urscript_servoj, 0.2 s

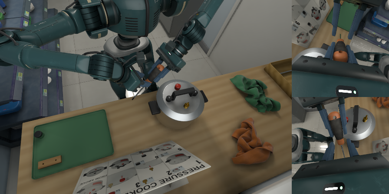R joints 110 67 -102 118 -48 59 -49, 384 -144 1091, -1 71 -71, 100 1 -1, 39. L joints 137 11 -131 109 -4 23 122, 383 -97 1089, 0 -67 -75, -100 0 0, 33. Torso joints 407. Base. Camera 677 -347 1552, -41 31 -86, 51 86 7
servoj([1.9173, 1.1776, -1.7830, 2.0640, -0.8366, 1.0380, -0.8571]) # right
rq_move(164) # right
servoj([2.3918, 0.1912, -2.2787, 1.9017, -0.0763, 0.3949, 2.1365]) # left
rq_move(179) # left
set_torso([0.407])
set_base([0.000, 0.000, 0.0000])

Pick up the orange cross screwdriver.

servoj([1.9434, 1.2599, -1.7428, 2.0311, -0.7909, 1.1621, -0.9051]) # right
rq_move(254) # left
